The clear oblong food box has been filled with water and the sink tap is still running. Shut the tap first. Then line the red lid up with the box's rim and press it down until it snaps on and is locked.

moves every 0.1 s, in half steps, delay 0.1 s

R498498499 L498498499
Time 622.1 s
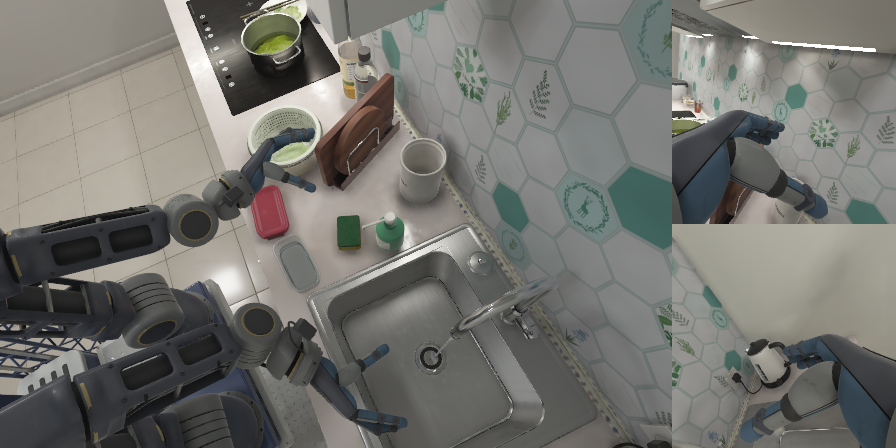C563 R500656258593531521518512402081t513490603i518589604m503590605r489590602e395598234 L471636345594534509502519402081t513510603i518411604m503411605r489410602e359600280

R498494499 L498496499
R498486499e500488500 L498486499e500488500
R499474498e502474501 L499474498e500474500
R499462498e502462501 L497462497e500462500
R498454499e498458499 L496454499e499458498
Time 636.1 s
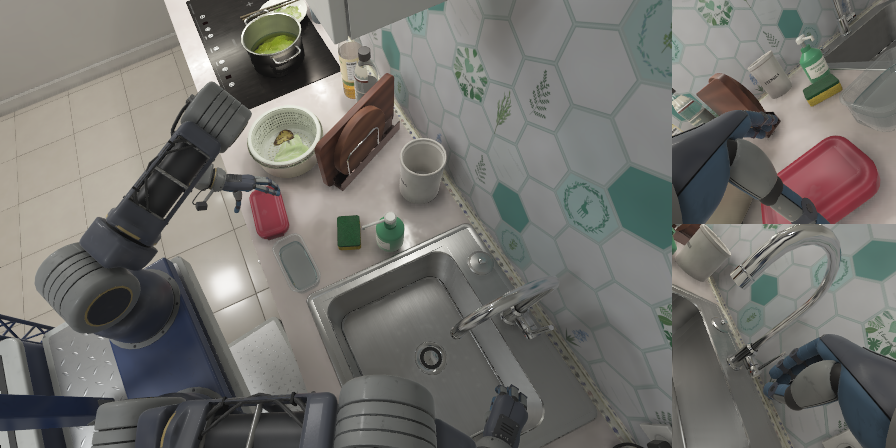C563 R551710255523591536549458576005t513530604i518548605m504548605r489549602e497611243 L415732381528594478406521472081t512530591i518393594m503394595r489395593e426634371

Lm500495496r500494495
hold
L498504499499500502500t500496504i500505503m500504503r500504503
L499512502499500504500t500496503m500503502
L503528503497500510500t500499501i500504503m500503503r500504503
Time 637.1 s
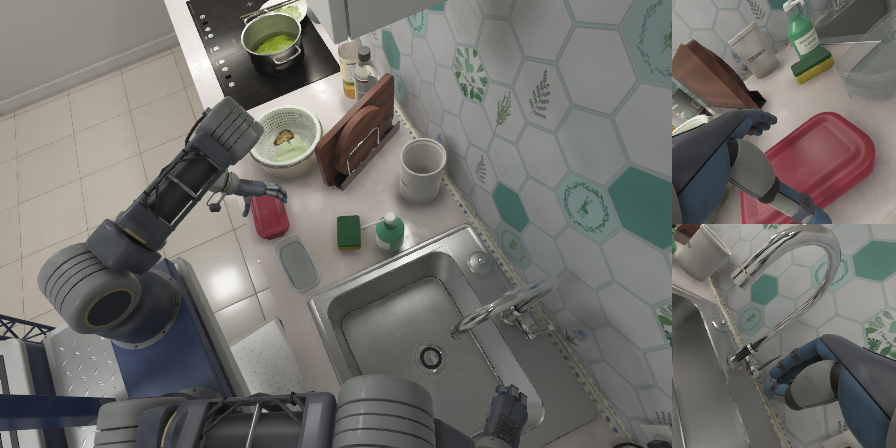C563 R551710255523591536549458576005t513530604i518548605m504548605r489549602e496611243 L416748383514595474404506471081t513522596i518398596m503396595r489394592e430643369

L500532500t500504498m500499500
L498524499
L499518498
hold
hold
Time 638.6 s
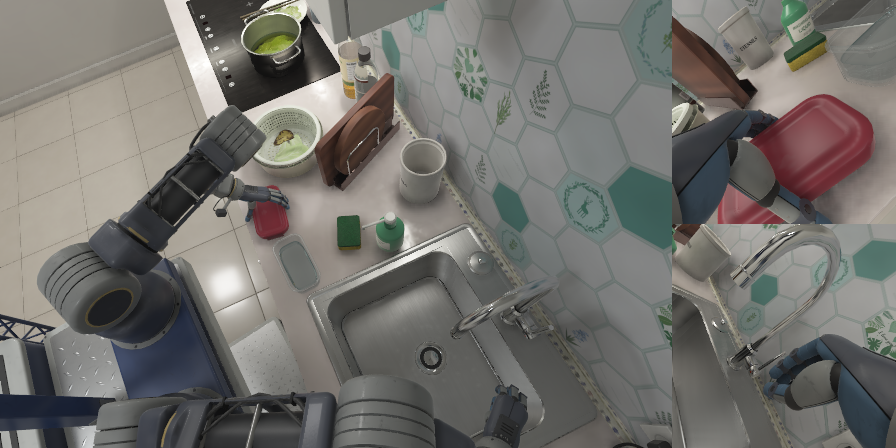C563 R551710255523591536549458576005t513530604i518548605m504548605r489549602e496611243 L417753383514596474404506471081t513526594i518400598m503405603r489399595e429648370

Lt500494503i500505502m500501499
Lt500490505i500507503m500503499r500501500
Lt499490505i500507503m500505501
Li500507503m500506502
Lt500493503i500507503m500507502
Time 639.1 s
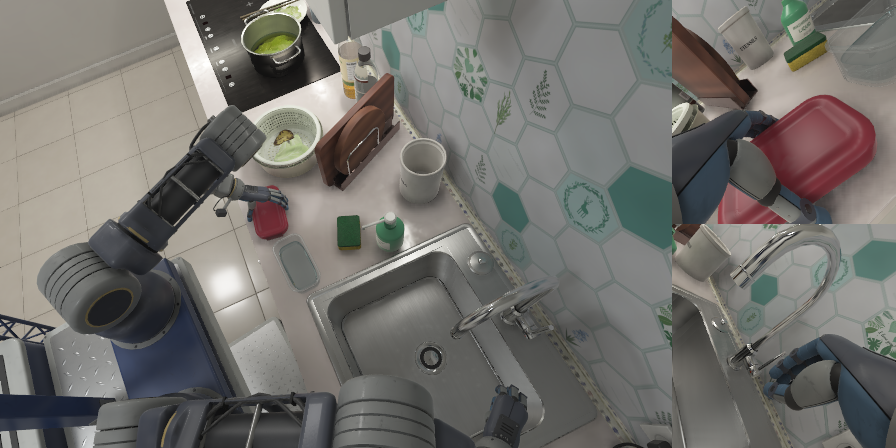C563 R551710255523591536549458576005t513530604i518548605m504548605r489549602e496611243 L417753383514595474404506471081t513518598i518405600m503407603r489400595e429648370

Li499508503m500507502r500499500
Lt501494502m500507502
Lt500495502i499507503
L499496498m500507502r500501500
L499484498501500498500e505492497
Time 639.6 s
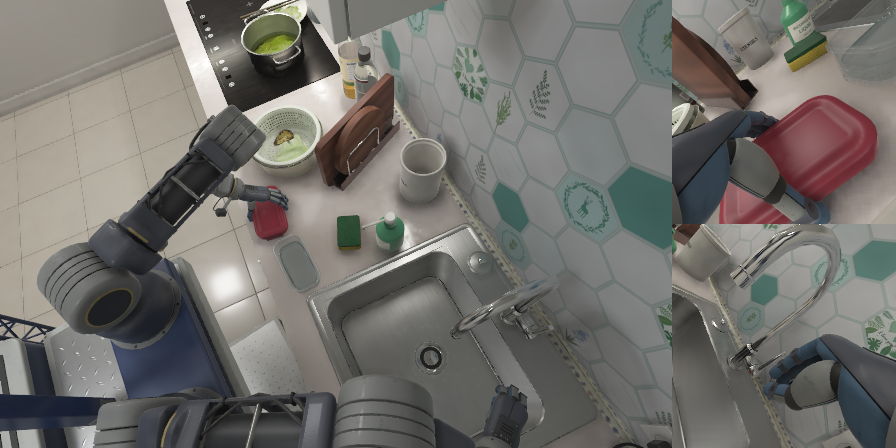C563 R551710255523591536549458576005t513530604i518548605m504548605r489549602e496611243 L417752383514595474404506471081t513516600i517406601m503409604r489400595e429647370

L499464496501498496500e507478496
L500440492502496494500e508454494
L507424481503496490500e508438492
L517424463503496488500e510440486
L524432442504494487500t498497501i500508503r500499500e516448480
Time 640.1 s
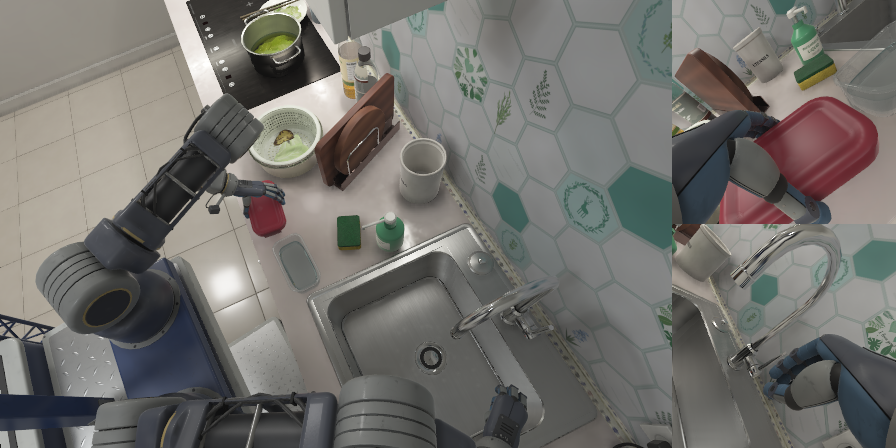C563 R551710255523591536549458576005t513530604i518548605m504548605r489549602e497611243 L419736377522595477406514468081t514515600i517406601m503409604r489400595e431636368

L532454424504492485500e520466479
L539474413504492485500e522484479
L542488410504494487500e520502481
L542492410504494487500e522510481
L540492409504494487500e521514483
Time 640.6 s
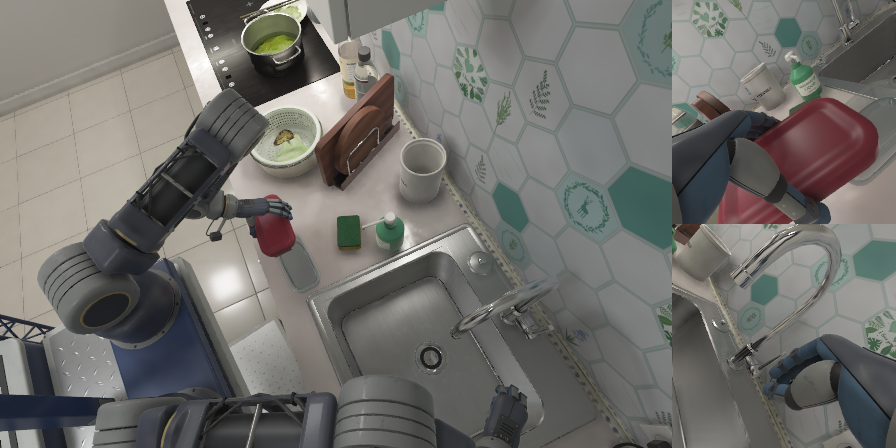C563 R551710255523591536549458576005t513530604i518548605m504548605r489549602e496611243 L429731357535592482411526463081t513516600i518406601m503409604r489399595e437631362

L537496411504494487500e504516499
L535496418504494487500e484510519
L529494433501496488500e472510527
L519496453500498492500m501508501e472510525
L511496474e474504520
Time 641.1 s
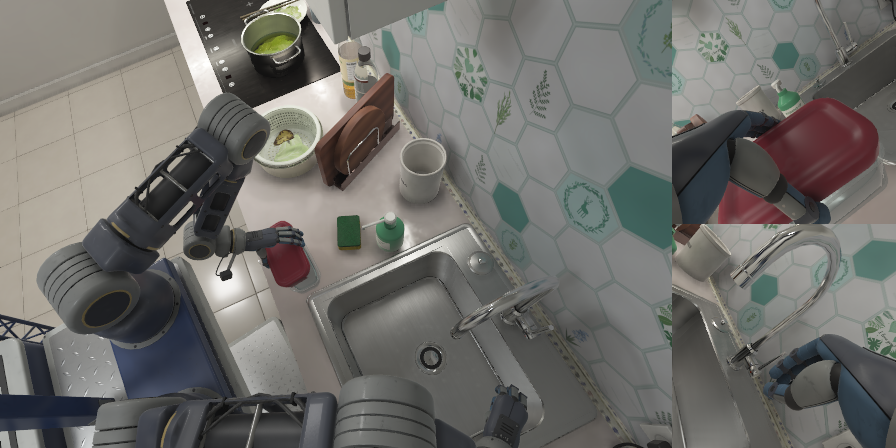C563 R551710255523591536549458576005t513530604i518548605m504548605r489549602e496611243 L438730338544589486416536460081t513516600i518406601m503409604r489399595e434635366

L503498488501500498500
hold
hold
hold
hold
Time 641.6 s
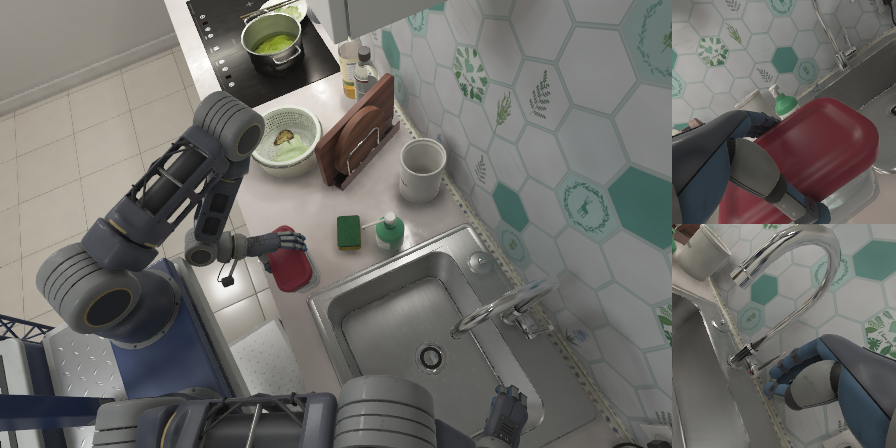C563 R551710255523591536549458576005t513530604i518548605m504548605r489549602e496611243 L439730337545588487416537460081t513516600i518406601m504409604r489399595e432635367

L501512502498496499500
L503524503498492501500
L501528502498494501500
L499526502
L502524501
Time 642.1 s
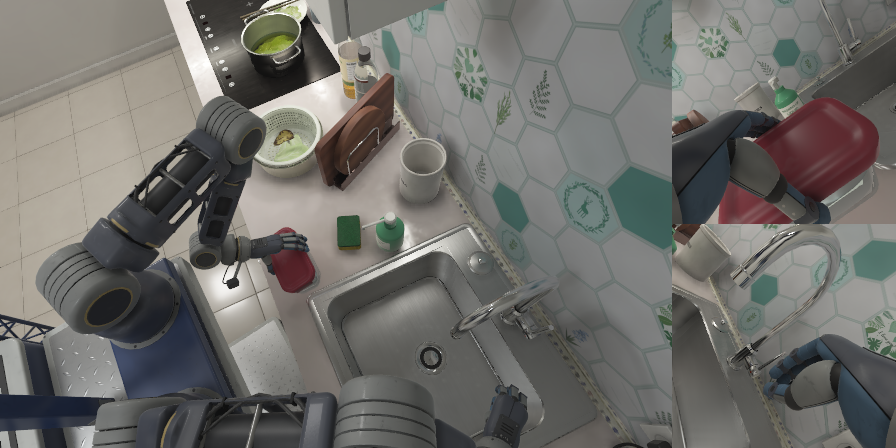C563 R551710255523591536549458576005t513530604i518548605m504548605r489549602e496611243 L440735337545588487417536457081t513516600i518406601m504409604r489399595e432640368

L504518501499500502500
L507510504497498503500
L510504507496498505500t500497501i499509503m500508501
L509502505495500509500
L506504502494502515500
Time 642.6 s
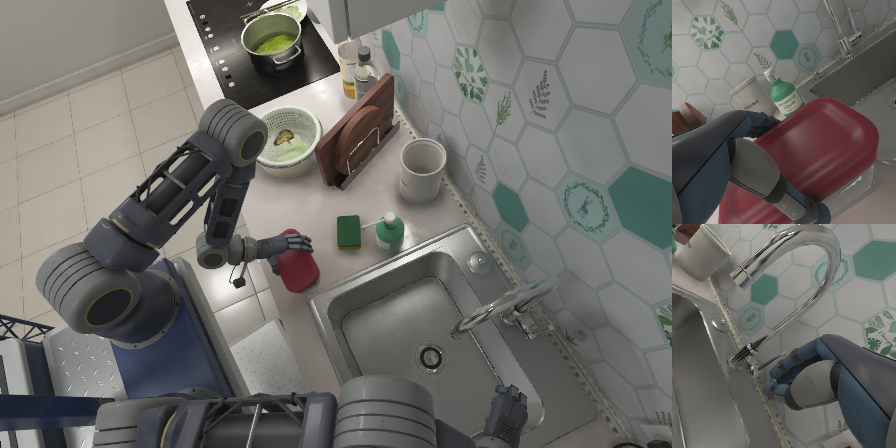C563 R551710255523591536549458576005t513530604i518548605m504548605r489549602e496611243 L442739338540590484416530455081t514516600i518407602m503409605r489399595e433639367

L503506503490500520500
L503506503490500522500
L503506503490500520500
L502506501491500518500
L500508500492500514500
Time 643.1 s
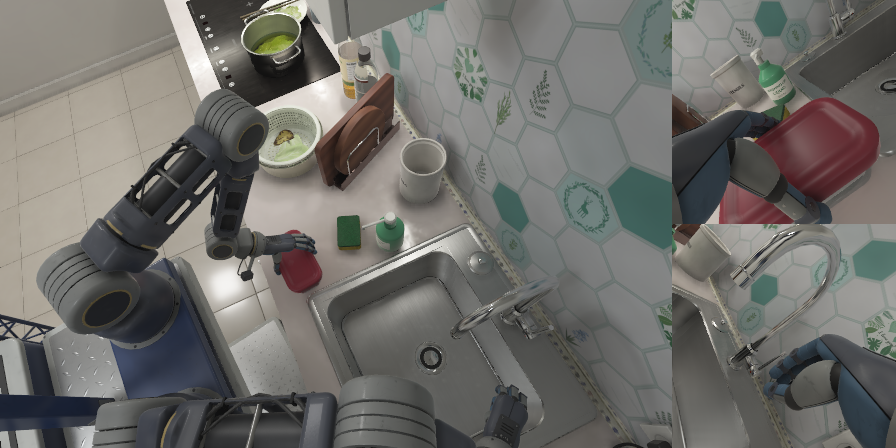C563 R551710255523591536549458576005t513530604i518548605m504548605r489549602e496611243 L443741339525594476412511454081t514516600i518407602m503409605r489399595e436629363

L500510500495500509500
hold
Lt498496501
hold
hold
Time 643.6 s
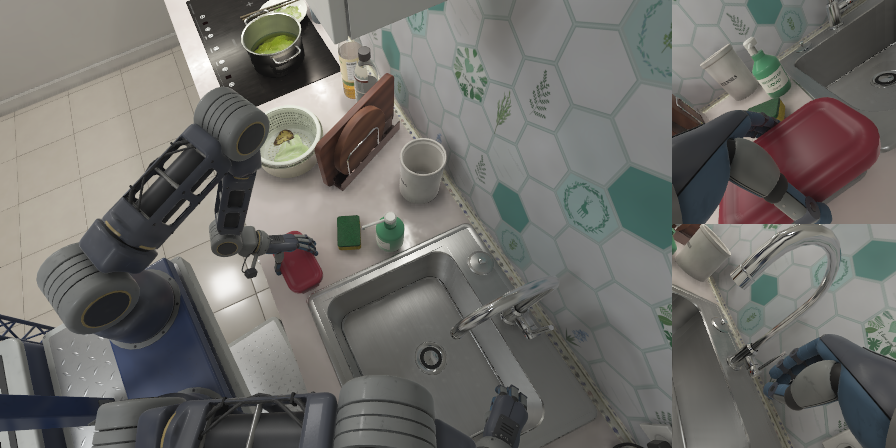C563 R551710255523591536549458576005t513530604i518548605m504548605r489549602e496611243 L443742339521594475412507453081t514516599i518407602m503410605r489399595e437628362

L498506499t497490503i499513503m501509501r500502501
L498512499t498480505i499519504m501513501r500503501
L498514499r500503501
L499518498t500473506i499516504m500509501r500502501
L499524498
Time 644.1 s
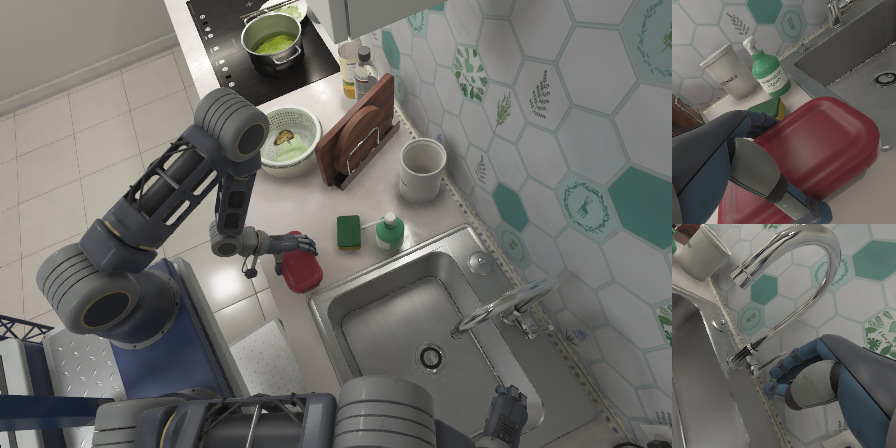C563 R551710255523591536549458576005t513530604i518548605m504548605r489549602e497611243 L443743339521594474412507453081t515516600i519408601m504409604r490403597e437629362

L499526498
L501524498
Lt498473505r500501501
hold
hold
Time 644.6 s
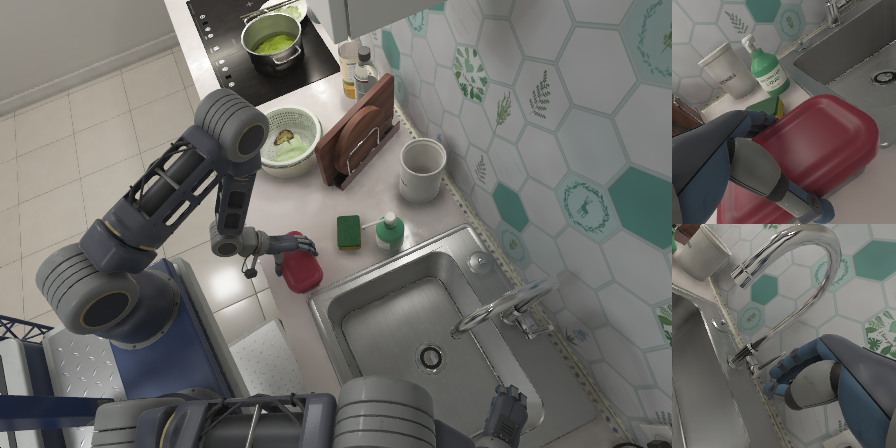C563 R551710255523591536549458576005t513530604i518548605m504548605r489549602e497611243 L442743339521594474412507454081t517515601i519406601m504409604r490403598e437630362

L502512499t497477505i498516505m499509501r500502501e507516496
L502502499t497480504i498515505m499508501e508504494
L502494499t496483504i498514505m500508501r500501501
L501488498t496485503
L499488498t497487503i499514504r500501501
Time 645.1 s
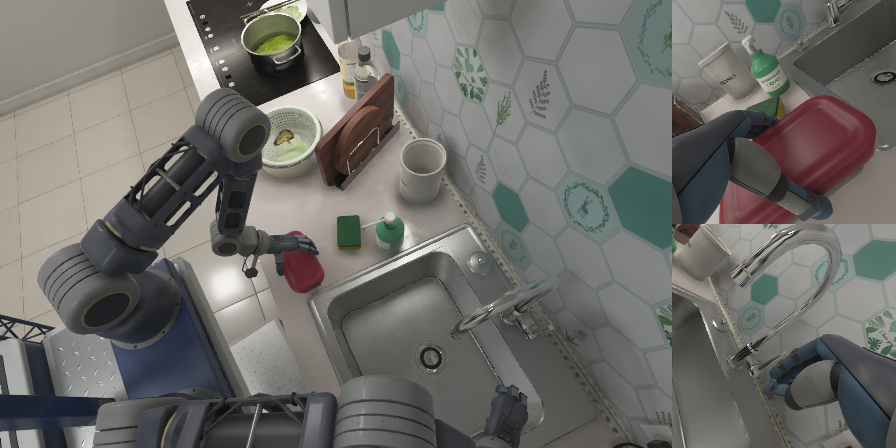C563 R551710255523591536549458576005t513530604i518548605m504548605r489549602e496611243 L443742339520594474412506454081t515513601i518404601m503407604r489403598e437628361

Lt499487503r500502501
Lt500488503i500513504m501508501r500503501
L498496499i500512504
Li500511504
hold
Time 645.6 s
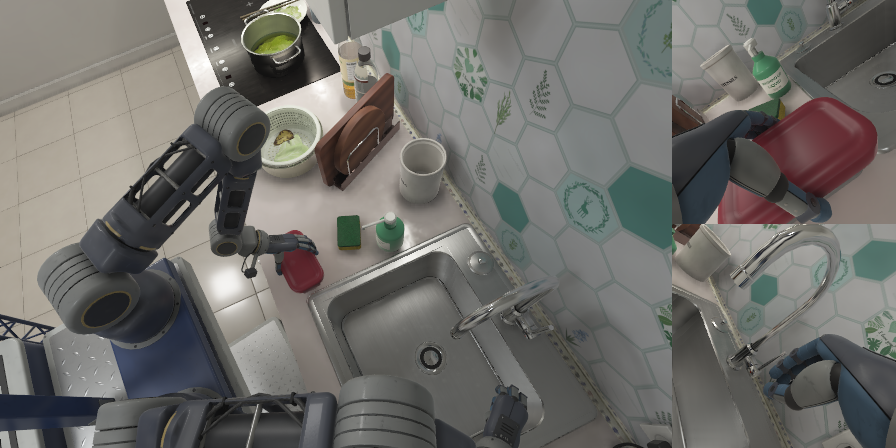C563 R551710255523591536549458576005t513530604i518548605m504548605r489549602e496611243 L443741339521594474412507453081t515514601i518405601m503407604r489404598e437628361

L498500499t501488503i499511504r499500500
L498504499
L498506499
L498504499
L498502499
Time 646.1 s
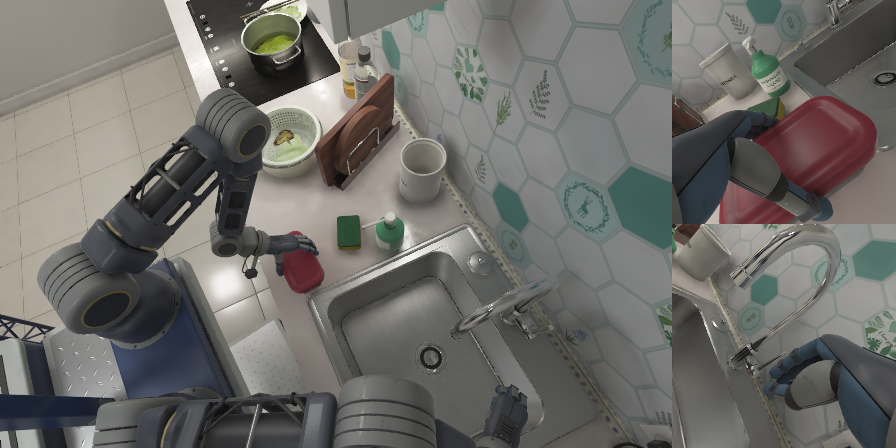C563 R551710255523591536549458576005t513530604i518548605m504548605r489549602e496611243 L443743339521594474412507454081t517513601i518404601m503407604r488404598e437629361

hold
hold
Lt500493502i500506502m500504500
Lt499500500i500500501m499500500
Lt500502499i500498499m500498499r500498499
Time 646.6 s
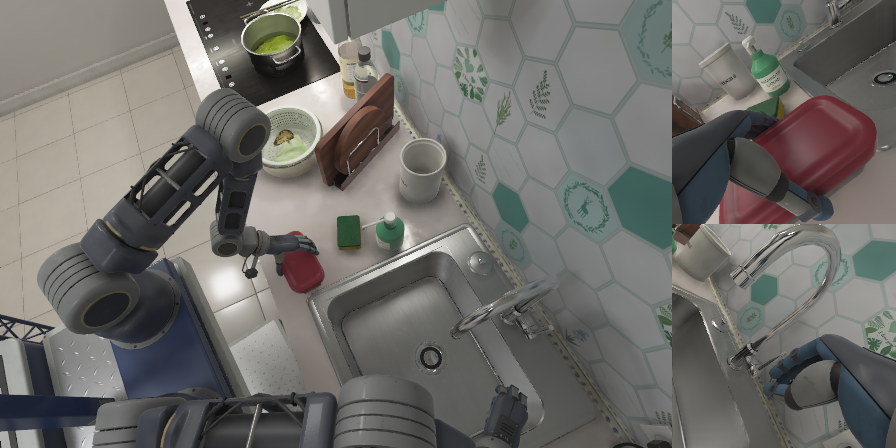C563 R551710255523591536549458576005t513530604i518548605m504548605r489549602e496611243 L443743339521594474412507454081t517514601i518402600m503407604r488404598e437629361

Lt500504498i500497498m500496498r500496497
Lt499508496i499498497m501490493r500493495
Lt497509494i499498496r501494496
Lt496508494i499495493m501495496r501497499
Lt494505494i500496494r501499500
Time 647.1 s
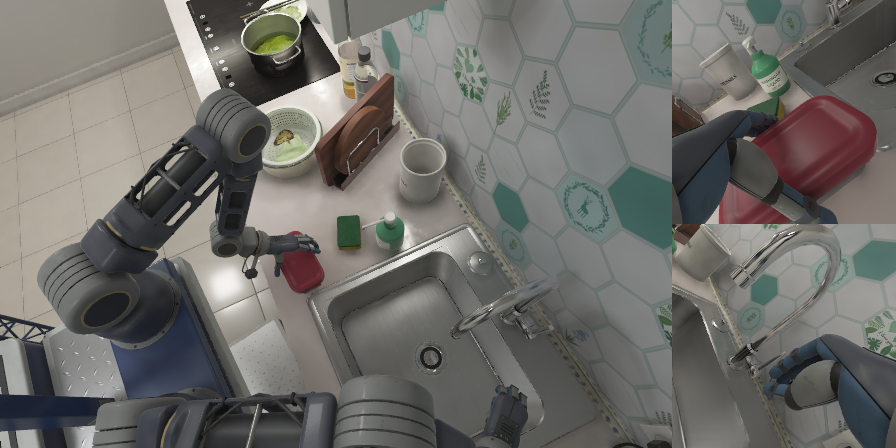C563 R551710255523591536549458576005t513530604i518548605m504548605r489549602e496611243 L443743339521594475412507453081t516526594i517398596m503397597r489396593e437629362

Lt494502496i500499499
hold
Lt497499501
hold
hold
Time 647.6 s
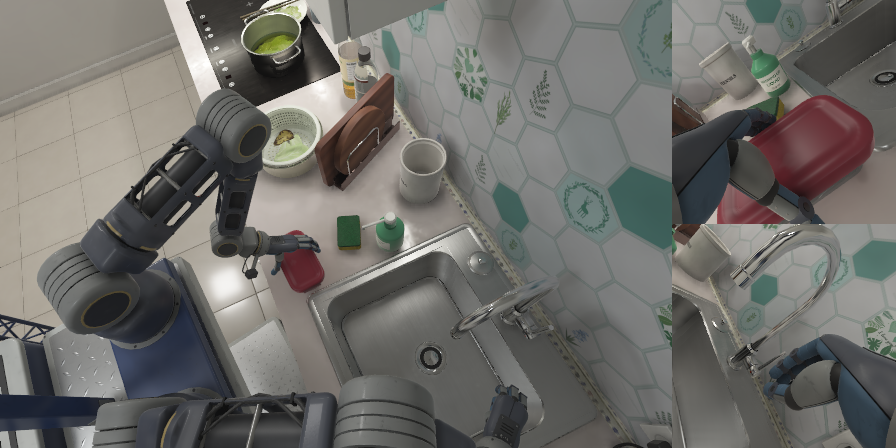C563 R551710255523591536549458576005t513530604i518548605m504548605r489549602e496611243 L443743339521594475412507453081t511528591i517397595m504397597r490396594e437629361

Lt499498501i500500501
Lt500498501
hold
Lt501498501
hold
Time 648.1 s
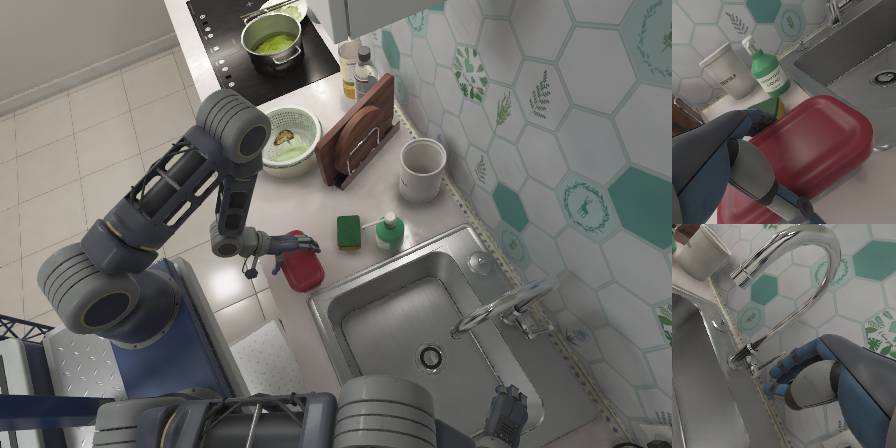C563 R551710255523591536549458576005t513530604i518548605m504548605r489549602e496611243 L443743339521594475412507453081t511527592i517397596m504397597r490396594e437629362

Lt501499501
Lt501500500
Lt500501500
Lt500502499
Lt500502499
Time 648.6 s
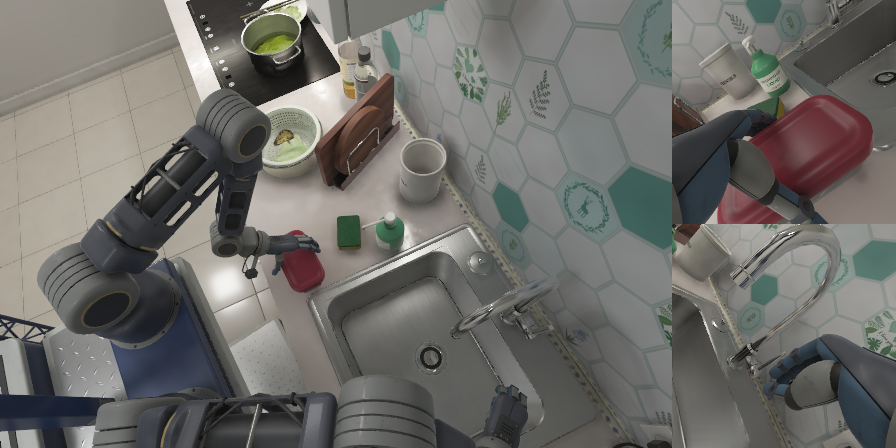C563 R551710255523591536549458576005t513530604i518548605m504548605r489549602e496611243 L443743339521594475412507453081t512527592i517397596m504397597r490396594e437629362

Lt500500501
L498492499t501498503
L498478499t501497503
L499462502t501497502
L501448504501500498500
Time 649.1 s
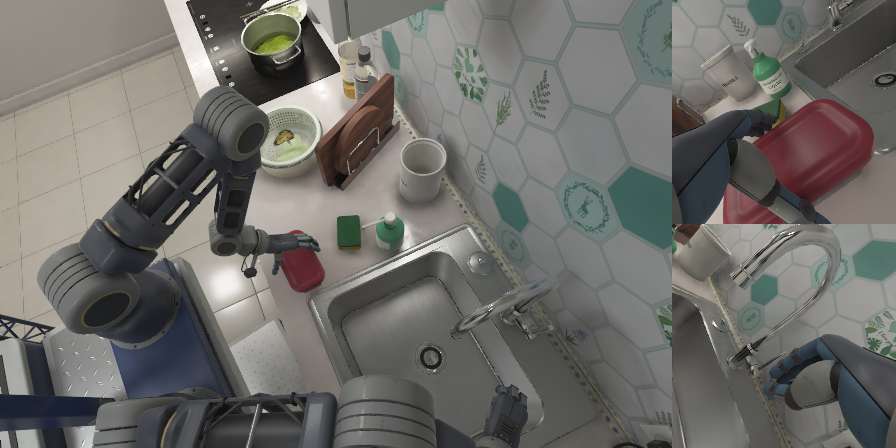C563 R551710255523591536549458576005t513530604i518548605m504548605r489549602e496611243 L443739339521594474412507454081t513525595i517397596m504397597r490396594e437625361

L505436512500500494500
L512428524497502489500
L515436529497502489500
L512452524498502491500e477452492
L506472514500502494500
